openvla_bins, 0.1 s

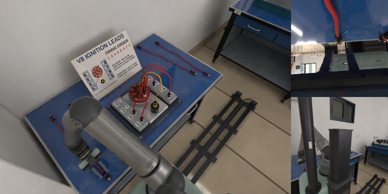R -208 375 859, 62 77 17, 66 -62 43, 26. Base. Camera 1768, 0 -57 -82

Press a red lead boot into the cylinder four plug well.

129 133 133 128 128 128 61 128 128 128
